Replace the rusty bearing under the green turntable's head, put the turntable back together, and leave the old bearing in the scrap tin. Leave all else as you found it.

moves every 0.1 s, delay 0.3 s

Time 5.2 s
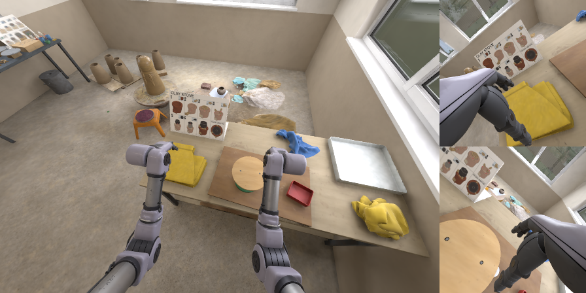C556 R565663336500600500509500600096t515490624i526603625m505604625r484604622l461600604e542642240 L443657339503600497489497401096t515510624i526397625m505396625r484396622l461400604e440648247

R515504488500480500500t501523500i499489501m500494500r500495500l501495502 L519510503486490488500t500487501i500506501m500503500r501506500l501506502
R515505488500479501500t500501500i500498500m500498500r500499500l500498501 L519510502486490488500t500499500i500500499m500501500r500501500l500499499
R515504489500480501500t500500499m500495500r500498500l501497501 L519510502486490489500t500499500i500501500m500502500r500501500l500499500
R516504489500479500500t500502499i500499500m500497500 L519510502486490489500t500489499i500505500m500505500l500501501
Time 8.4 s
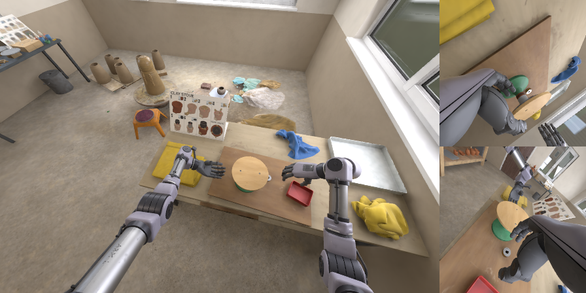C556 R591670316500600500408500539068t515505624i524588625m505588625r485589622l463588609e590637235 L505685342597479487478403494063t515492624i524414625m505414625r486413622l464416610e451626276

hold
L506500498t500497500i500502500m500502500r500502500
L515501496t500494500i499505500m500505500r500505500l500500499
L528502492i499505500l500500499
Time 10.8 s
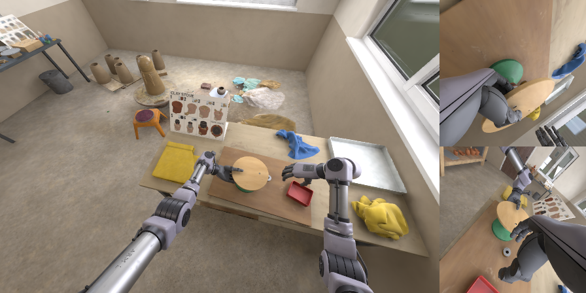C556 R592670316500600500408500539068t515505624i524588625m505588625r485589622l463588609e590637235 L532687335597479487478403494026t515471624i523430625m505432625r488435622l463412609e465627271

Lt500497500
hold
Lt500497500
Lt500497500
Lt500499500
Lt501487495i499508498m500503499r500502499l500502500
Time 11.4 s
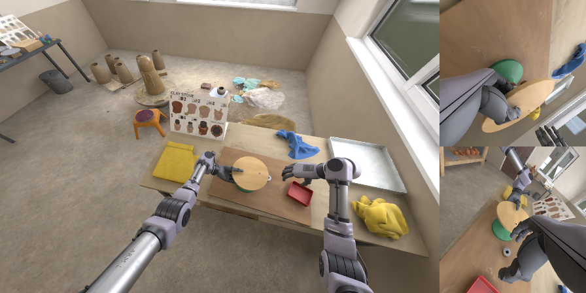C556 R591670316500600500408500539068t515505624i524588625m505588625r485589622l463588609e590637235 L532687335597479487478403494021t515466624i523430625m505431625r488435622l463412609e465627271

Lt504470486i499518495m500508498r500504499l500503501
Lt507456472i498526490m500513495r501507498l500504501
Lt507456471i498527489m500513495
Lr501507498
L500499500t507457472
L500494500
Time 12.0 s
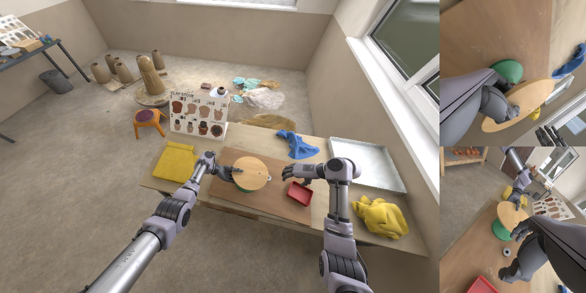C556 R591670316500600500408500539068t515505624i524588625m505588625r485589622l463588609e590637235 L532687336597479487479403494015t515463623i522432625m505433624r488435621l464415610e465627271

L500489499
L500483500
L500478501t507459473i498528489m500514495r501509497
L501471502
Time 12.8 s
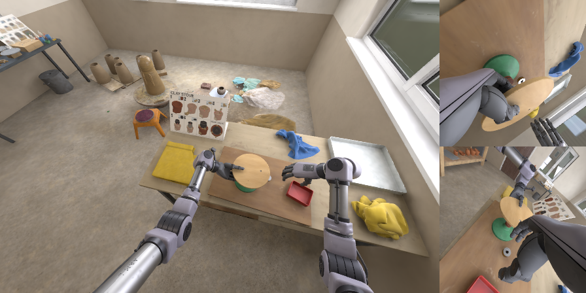C556 R592670316500600500408500539068t515505624i524588625m505588625r485589622l463588609e590637235 L532676335597481487480402494015t515462623i522431625m505432624r488434622l464416610e466636261

R480504508 L453493508
R465507513 L446498508
R456510517 L444498509
R452510519 L444498510
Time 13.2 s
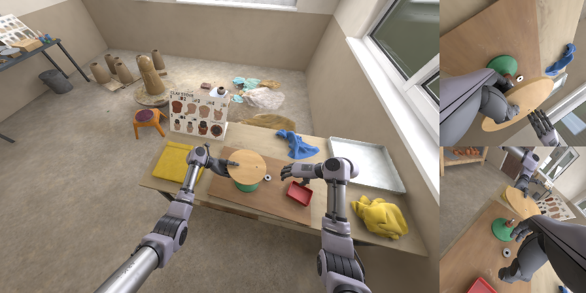C556 R589670317500600500408500539068t515505624i524588625m505588625r485589622l463588609e589638236 L522669337597481487480402494015t515462623i522431625m505432624r488434622l464416610e462638259

R452510519 L446498509
R450510520 L449498509
R451510519 L457499507
R452510518 L469498506
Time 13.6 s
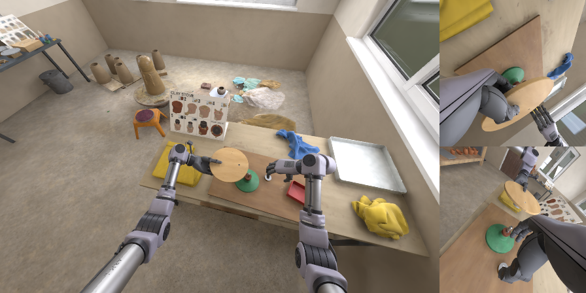C556 R572674323500600500408500539068t515505624i524588625m505588625r485589622l463588609e575640241 L499669340597480487479402494015t515462623i522431625m505432624r488434622l464416610e447639261

R457509517 L481498503
R468507513 L491498502
R480504508 L497499501500500498500
R491501504
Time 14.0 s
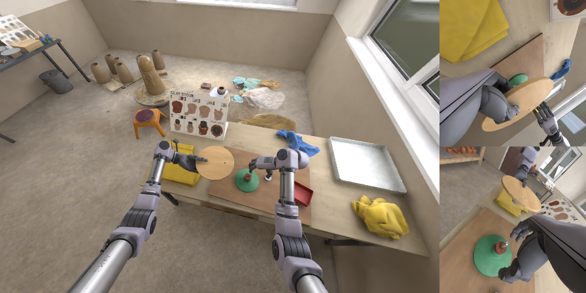C556 R552679330500600499408500539068t515505624i524588625m505588625r485589622l463588609e558639247 L483669342597480487479402494015t515462623i522431625m505432624r488434622l464416610e436636265

hold
hold
hold
hold
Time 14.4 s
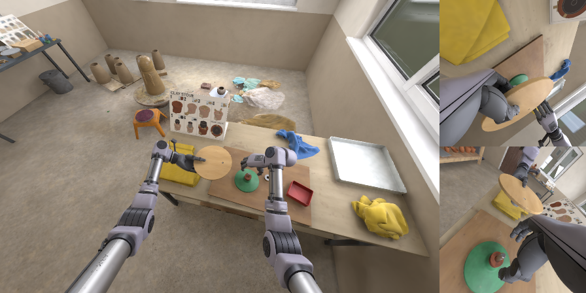C556 R544680333500600500408500539068t515505624i524588625m505588625r485589622l463588609e550637250 L482669342597480487479402494015t515462623i522431625m505432624r488434622l464416610e434635265

hold
L501498501
hold
Lt508459474m500515494
R500500501
hold
R500503501t500504500i500495500m500497500r500497500l501497500
R500510501t500507500i499493500m500495500r500495500l501494500
R499520501m500495500
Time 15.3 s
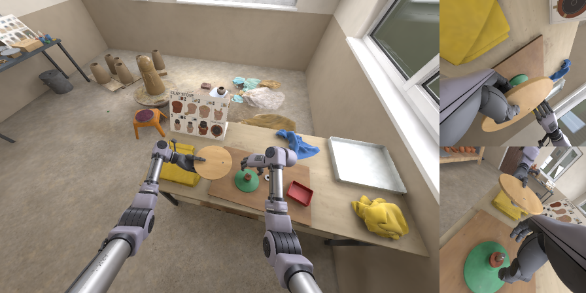C556 R544680333500600500408500539068t515505624i524588625m505588625r485589622l463588609e550637249 L482669342597480487479402494015t516462623i522431625m505432624r488435621l464416610e434635266

R499531502t500506500i499494500m500495500r500495500l501495500
R499535502t500505500i500495500m500495500r500495500l501495500
R499530502i500495500m500495500r500495500l501495500
R500523501t500504500i500496500m500495500r500495500l501495500
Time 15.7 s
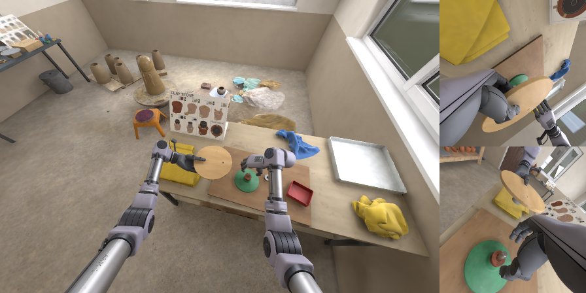C556 R544684333500600500408500539057t515511624i524582625m505584625r486584622l464583609e551637249 L482669342597480487479402494015t516462623i522431625m505432624r488435621l464416610e434635265

R500517501i500496501m500495500r500495500l501495500
R500513501t500504500i500496500m500495500r500495500l501495500 Lt506460474
R500506501t499504500i500496500m500495500r500495500l501495500
Ri499494500m500495500r500495500l501495500
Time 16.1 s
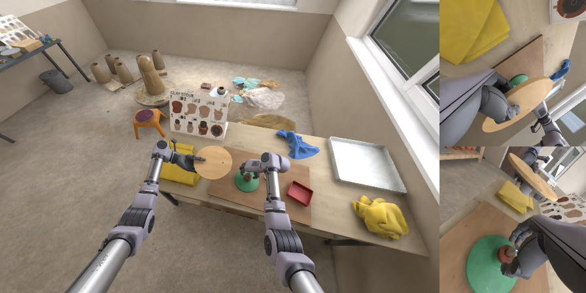C556 R544697334500600499408500539047t515516624i523577625m505578625r486579622l466577609e551636251 L482669342597480487479402494015t516462623i522431625m505432624r488435621l464416610e434635265

Rt500503500m500495500r500495500l501495500
Rt500504500i500501500m500495500r500495500l501495500
Rt501507499i500496499m500498499r501494500
Rt501518496i499491497m500496498
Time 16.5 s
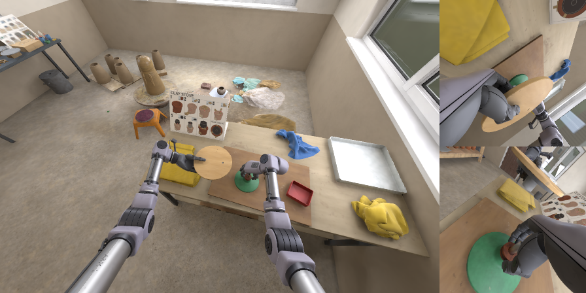C556 R544700334500600500408500539037t515520624i523572625m505572625r487573622l467571609e552636251 L482669342597480487479402494015t516462623i522431625m505432624r488435621l464416610e434635266

Rt502522495i499487497m500494498
Rt501518496i499489498m500494498
Rt502518496i499488498m500493498r500499500l500499500
hold
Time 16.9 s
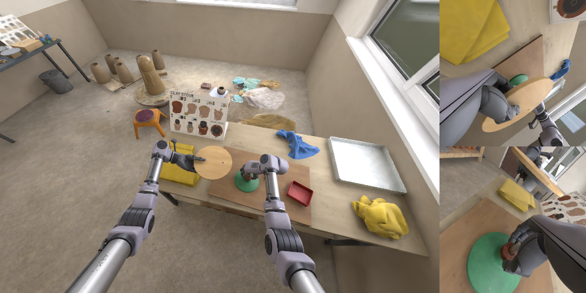C556 R544700334500600500408500539034t515522624i523571625m505571625r488566622l468566609e552636251 L482669342597480487479402494015t516462623i522431625m505432624r488435621l464416610e434635266

Ri499488497
hold
R500499502
hold
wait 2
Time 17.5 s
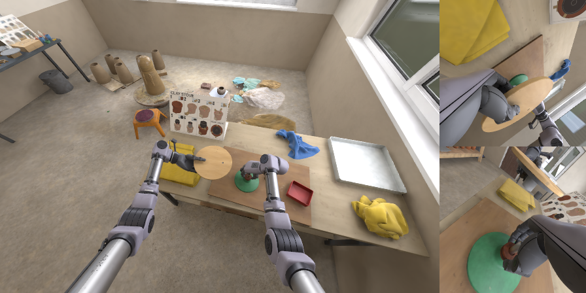C556 R544700334500600500408500539033t514522624i523570625m505571625r488565622l468565609e552636251 L482669342597480487479402494015t516462623i522431625m505432624r488435621l464416610e434635266

R500491502 Lt506460475r501509497
R500483502
R500474501
R500470501t503522494i499487497m500493498
R501467501t503524493i499486496m500492497
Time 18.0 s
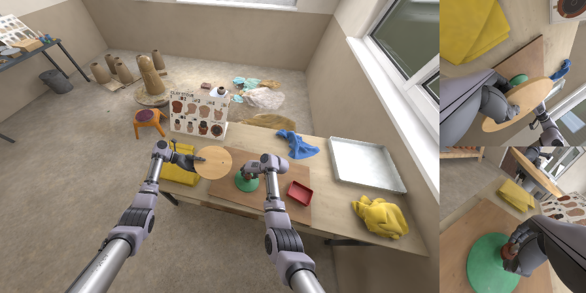C556 R544698334500600500408500539033t514522624i523570625m505571625r488565622l468565609e552636251 L482669342597480487479402494015t516462623i522431625m505432624r488435621l464416610e434635266

R505470500500501500500t503527492i499484496m500491497
R519478495500502500500
R534488488500504500500
R548498483499505500500
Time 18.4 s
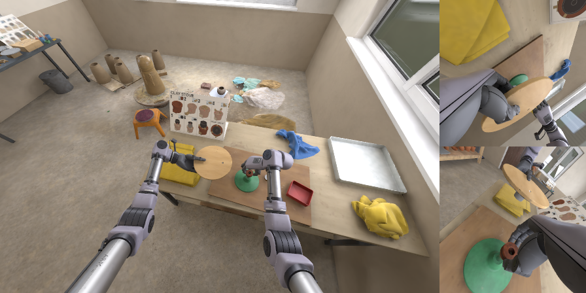C556 R544686334500600500408500539032t515523624i523570625m505571625r488565622l468565609e551637250 L482669342597480487479402494015t516462623i522431625m505432624r488435621l464416610e434635266

R553504481499505500500
R555508481500506500500
R556511481500506500500
R555512481500506500500
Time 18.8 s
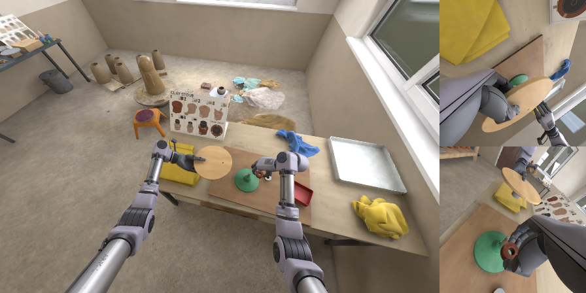C556 R559683329500600500410500544032t514523624i523570626m505571625r488565622l468565609e558640246 L482669342597480487479402494015t516462623i522431625m505432624r488435621l464416610e434635266

R555513482500506500500
R555514481500506500500
R554513481500505500500 Lt505460476
R555513481500505500500
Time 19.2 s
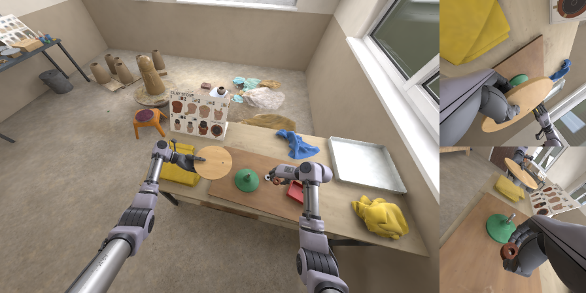C556 R581687321500600500414500552032t514523624i523570626m505571625r488565622l468565609e576642237 L482669343597480487479402494015t516462623i522431625m505432624r488435621l464416610e434635266

R554513482500506500500
R545511485500505500500
R533508489500503499500
R519504494500502499500
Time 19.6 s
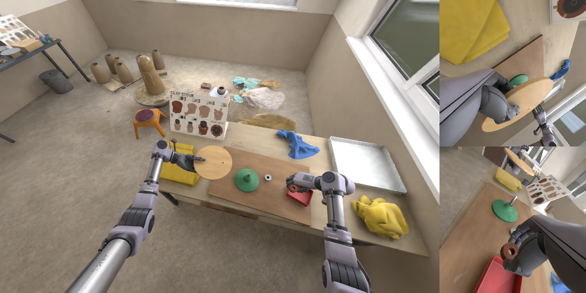C556 R606693312500600500419500559032t514523624i523570626m505571625r488565622l468565609e595638228 L482669342597480487479402494016t515462623i522431625m505432624r488435621l464416610e434635266

R507501499
R501500500
hold
hold
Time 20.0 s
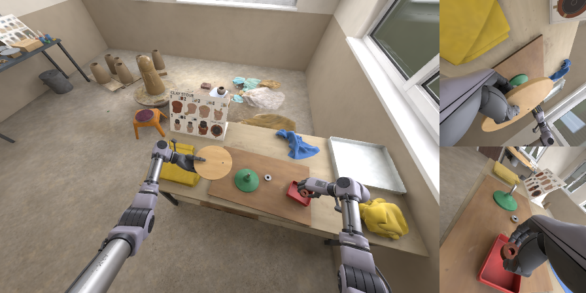C556 R616696309500600500421500562032t514523624i523570626m505571625r488565622l468565609e599636227 L482669342597480487479402494015t515462623i522432625m505432624r488435621l464416610e434635266

hold
R500506501
R500514501
R500522501
R500526501
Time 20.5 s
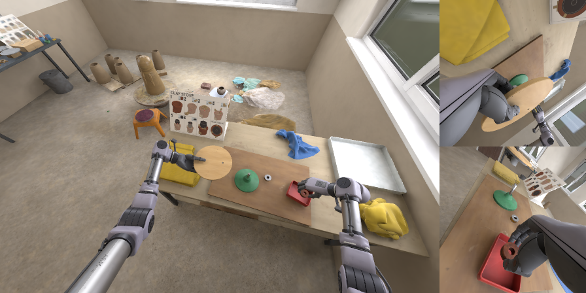C556 R616696309500600500421501562032t514523624i523570626m505571625r488565622l468565609e600636226 L482669342597480487479402494015t515462623i522432625m505432624r488435621l464416610e434635266

R500524501
R500518501501500500500
R500513501t505526492
R500511501
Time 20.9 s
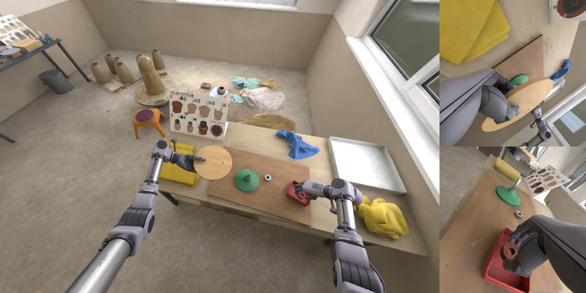C556 R616705308500600499421501562032t514523624i523570626m505571625r488565622l468565609e597636230 L482669342597480487479402494015t515462623i522432625m505432624r488435621l464416610e434635265

R499506501
hold
hold
hold
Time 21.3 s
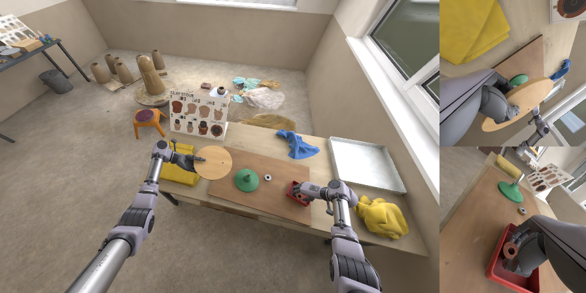C556 R616711309500600500421500562032t516523624i523571626m505571625r488565622l468565609e596635233 L482669342597480487479402494015t515462623i522432625m505432624r488435621l464416610e434635266

Rt502520495i499487497m500493498
Rt500507499i500496499m500498499
R501498501t500499500i500501500m500501500
R501497501r500501500l500501500
R500490501i500501500m500501500r500502500l500502500
R499483501t500500499i500501500m500501500
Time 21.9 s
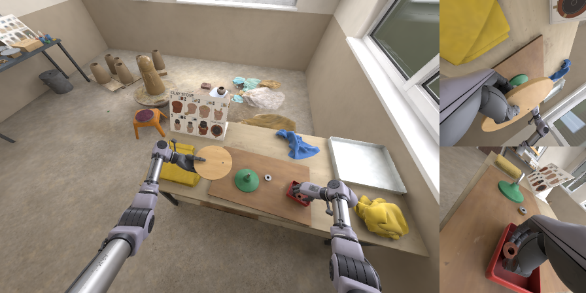C556 R616711309500600500421500562033t516523624i523571626m505571625r488565622l468565609e596635233 L482669342597480487479402494015t515462623i522432625m505432624r488435621l464416610e434635266

R499476502t500497500i500503500m500503500r500504500l499504500
R496474504t500494500i501506500m500506500r499510500l498510500
R486477512500503501500t500491501i501508500m500509500r499513500l497513500 Lt507460476
R474484519500505501500t499490501i501509500m500510500r499514500l497512500
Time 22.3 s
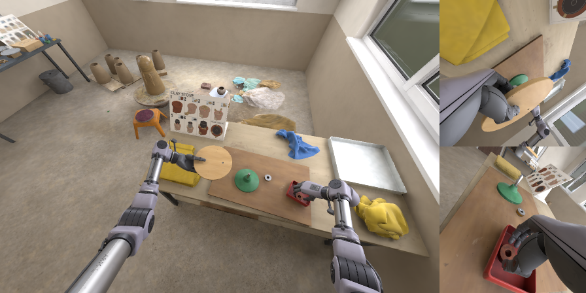C556 R616707309500600500421500562036t516522624i523573626m505572625r488566622l468567609e596636231 L482669342597480487479402494015t515462623i522432625m505432624r488435621l464416610e434635266

R462492528500507500500t499491501i501508500m500509500r499512500l498509500
R456498533500508500500t500494500
R453501536500509500500l499503500
R453501536500509500500l499503500
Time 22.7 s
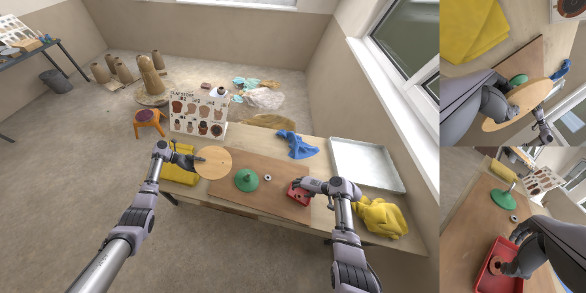C556 R610698313500600500424500564053t516513625i524581626m505581626r486579622l465579610e595638229 L482669342597480487479402494015t515462623i522431625m505432624r488435621l464416610e434635266

R453500535500509500500
R457501532500509500500
R465501526500507500500
R477500518501504499500
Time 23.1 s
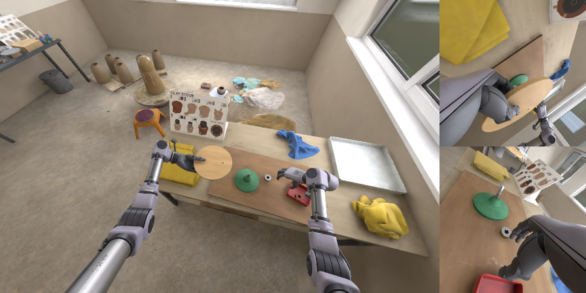C556 R592698326500600500432500573063t515508625i524586626m505587626r486586622l464585609e580640237 L482669342597480487479402494015t515462623i522431625m505432624r488435621l464416610e434635266

R490500509501502499500
hold
R500500501
hold
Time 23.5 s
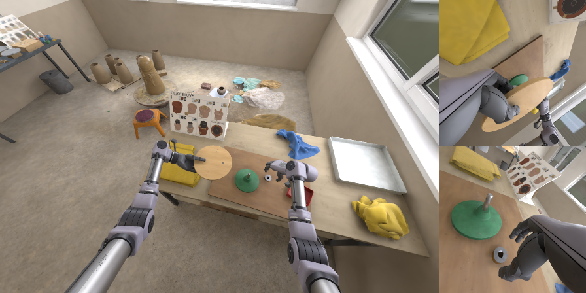C556 R577699337500600500439500579064t515507625i524586626m505587626r486586622l464587609e569639244 L482669343597480487479402494015t515462623i522431625m505432624r488435621l464416610e434635265

hold
R500505500t500503500i500498500m500496500r500497500l501497500
R500511500t500504500i500497500m500495500r500495500l501495500
R500519500m500495500
R500522500t499504500i500496500m500495500r500495500l501496500
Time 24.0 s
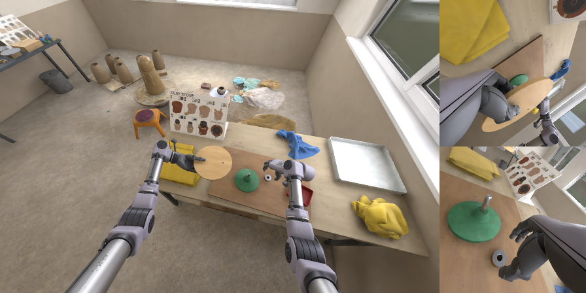C556 R576699337500600500440500580064t515507625i524586626m505587626r486586622l464587609e568639245 L482669342597480487479402494015t515462623i522431625m505432624r488435621l464416610e434635266

R500522500t499504500i500496500m500495500r500495500l501496500
R500517500t500504500i500496500m500495500r500495500l501496500
R500513501500500500500t500504500i500495500m500494500r500495500l501496500
R500511501t500504500i499495500m500494500r500495500l501496500
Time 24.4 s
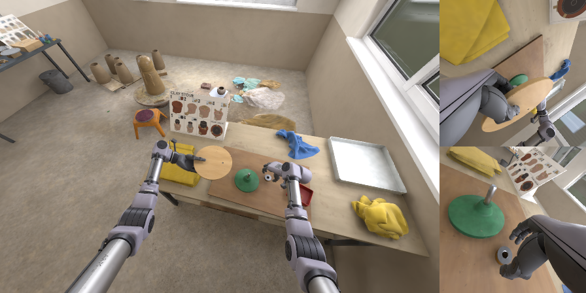C556 R576708337500600500440500580053t515513625i524581626m505579626r486580622l465580610e568638247 L482669342597480487479402494015t515462623i522431625m505432624r488435621l464416610e434635266

Rt500504500i499494500m500494500r500495500l501496500
R500502500t500504500i499494500m500494500r500495500l501496500
Rt500505500i499493500m500494500r500495500l501496500
Rt500505500i499493500m500494500r500495500l501496500
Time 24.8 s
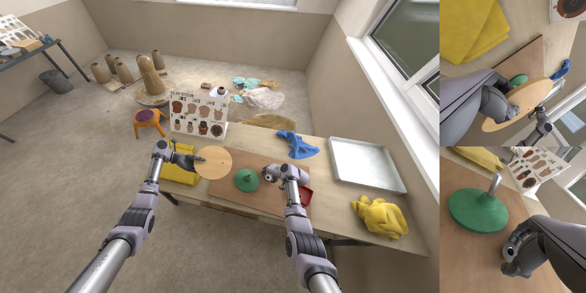C556 R576712337500600500440500580043t515517625i523576626m505573626r487574622l466576610e568637248 L482669343597480487479402494015t515462623i522431625m505432624r488435621l464416610e434635265

Rt500500499i499493500m500500499r500494500l501496500
Rt500507499i500496499m500497499r501493500l501494500
Rt501519496i499492497m500495498l501493500
Rt503530492i499488496m500492498
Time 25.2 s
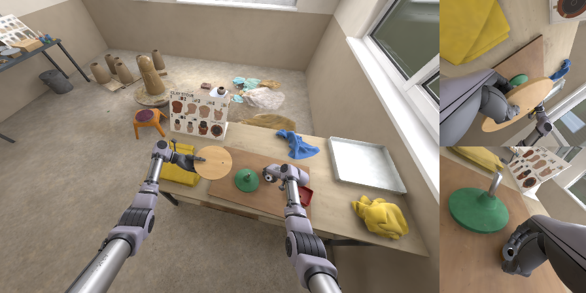C556 R576712337500600500440500580035t515518625i522569626m505568626r487567622l467570610e568637248 L482669342597480487479402494015t515462623i522431625m505432624r488435621l464416610e434635266

Rt503531491i499486495m500492497
Ri499484495m500490496r500499500l500498500
R500498501m500489496
R500491501i499483495
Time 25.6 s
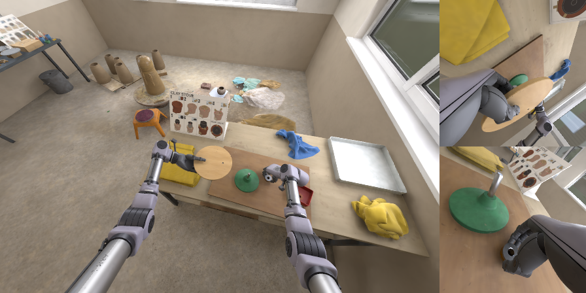C556 R576712337500600500440500580032t514521624i522569626m505569626r488562622l468564610e568637248 L482669342597480487479402494015t515462623i522431625m505432624r488435621l464416610e434635266

R500482501t504528491
R500473502
R499465501
R495460501500498500500
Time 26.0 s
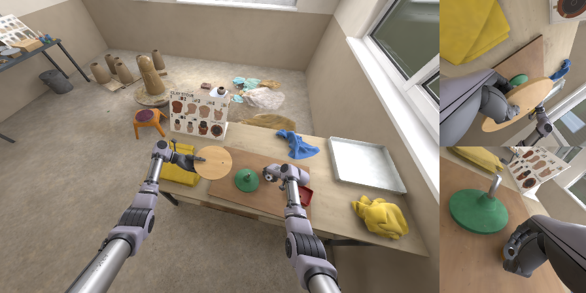C556 R576709337500600500440500580032t514522624i522569625m505569626r488561622l469562610e568638247 L482669342597480487479402494015t515462623i522431625m505432624r488435621l464416610e434635266

R489458500500495500500
R480457500500491500500
R471461499500488501500t505528492
R463474498500484501500
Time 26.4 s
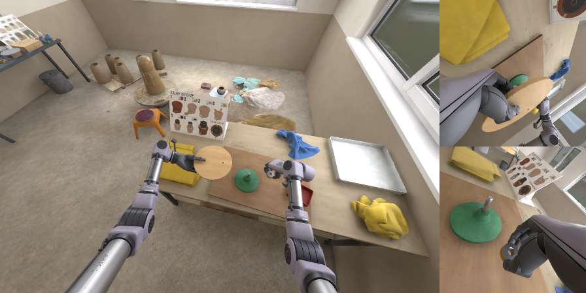C556 R575696337500600500438500579032t514522624i522569625m505569626r488561622l469562610e567640244 L482669342597480487479402494015t515462623i522431625m505432624r488435621l464416610e434635266

R460488497499481500500
R456498497499479500500
R457501498500479500500
R462502498500482501500
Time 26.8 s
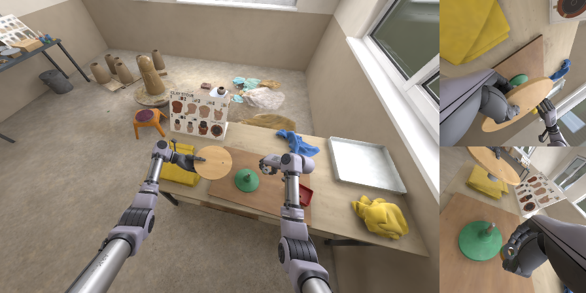C556 R561683335500600500423500563032t515522624i522569625m505569626r488561622l469562610e560640246 L482669342597480487479402494015t515462623i522431625m505432624r488435621l464416610e434635266

R470501498500486501500
R482500499500492500500
R492500500
hold
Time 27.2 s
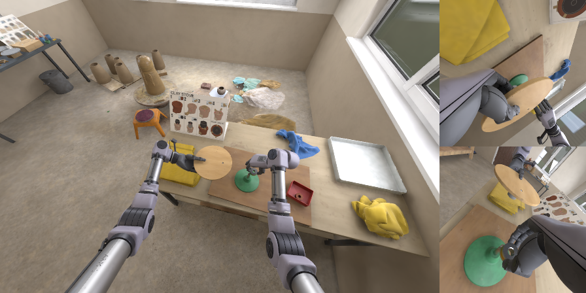C556 R547683334500600500410500544032t515522624i522569625m505569626r488561622l469562610e553638249 L482669342597480487479402494015t515462623i522431625m505432624r488435621l464416610e434635266

hold
hold
hold
R500501500
R499503500
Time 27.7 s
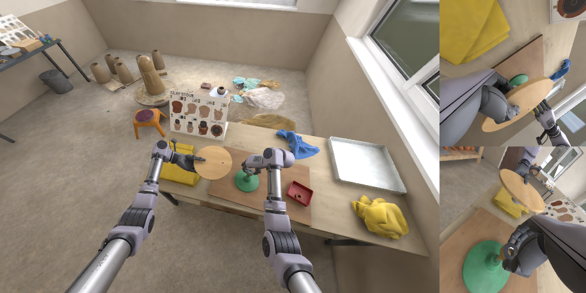C556 R543684334500600500408500539032t515522624i522569625m505569626r488561622l469562610e550637250 L482669342597480487479402494015t515462623i522431625m505432624r488435621l464416610e434635266

R499504500
R499505501
R500505501
R500505501
R500505501
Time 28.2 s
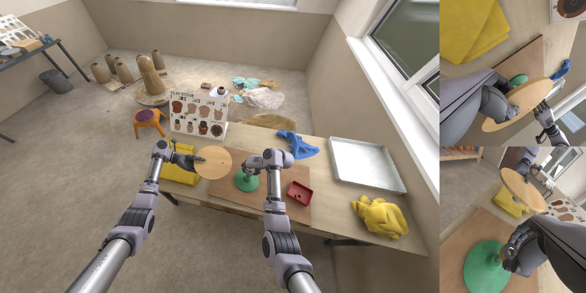C556 R543685334500600500408500539032t515522624i522569625m505569626r488561622l469562610e550637249 L482669342597480487479402494015t515462623i522431625m505432624r488435621l464416610e434635266

R500506501
R500505501
R500505501
R500505501
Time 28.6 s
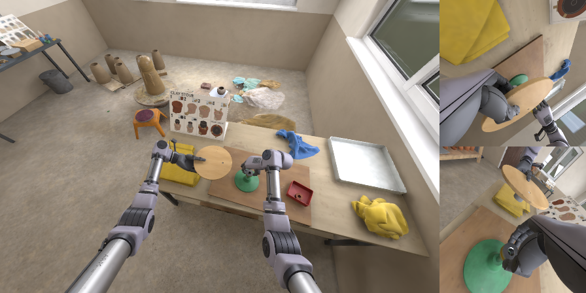C556 R543688334500600500408500539032t515522624i522569625m505569626r488561622l469562610e550637249 L482669342597480487479402494015t515462623i522431625m505432624r488435621l464416610e434635266

R500506501
R500505501
R500505500
R500505500
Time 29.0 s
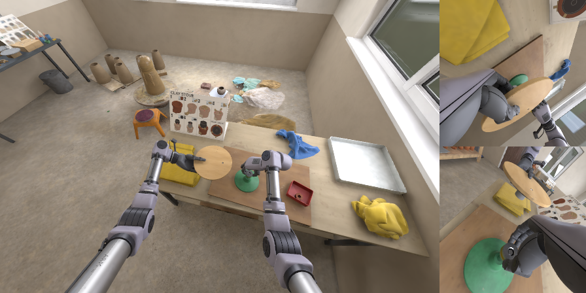C556 R543690334500600500408500539032t515522624i522569625m505569626r488561622l469562610e550637249 L482669342597480487479402494015t515462623i522431625m505432624r488435621l464416610e434635266

R500506501
R500506501
R500506501
R500505500
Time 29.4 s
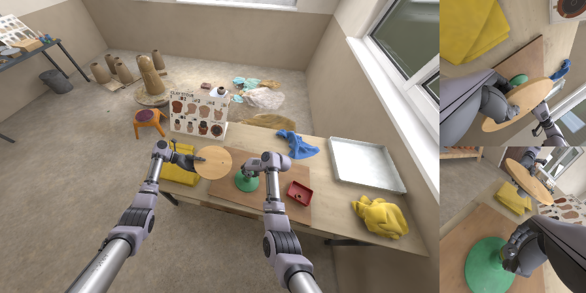C556 R543692334500600500408500539032t515522624i522569625m505569626r488561622l469562610e550637249 L482669342597480487479402494015t515462623i522431625m505432624r488435621l464416610e434635266

R500505501
R500505501m500488496
R500506501
R500505501
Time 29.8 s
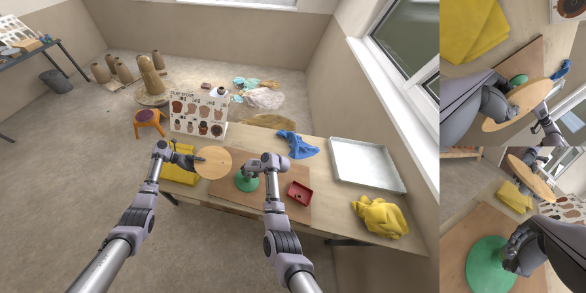C556 R543695334500600500408500539032t515522624i522569625m505569626r488561622l469562610e551637250 L482669342597480487479402494015t515462623i522431625m505432624r488435621l464416610e434635266

R500505501
R500505501
R500505501 Lt507461477i498528489m500515494r501509497
R500505501
